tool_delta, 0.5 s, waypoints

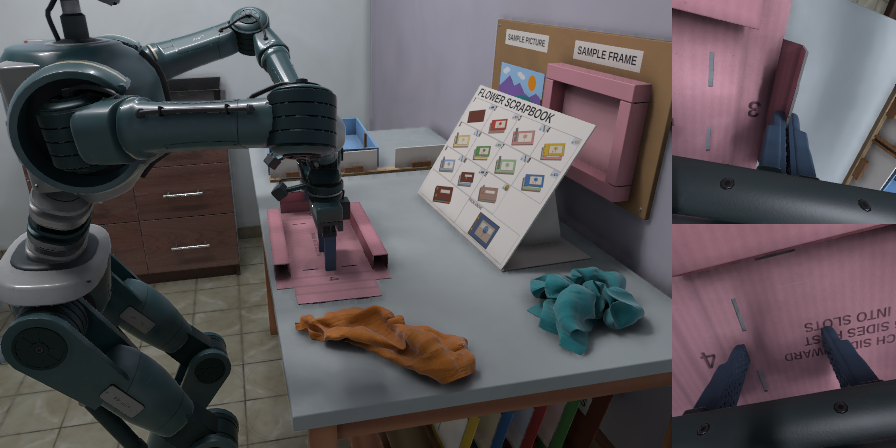R -28 489 948, 0 100 0, -17 0 98, 70. L -73 451 1184, -7 89 45, -15 -45 88, 1. Base. Camera 503, -1 41 91, 100 2 0

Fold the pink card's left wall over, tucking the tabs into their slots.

R501500513500501501499 L500493503475500500499 B500500500
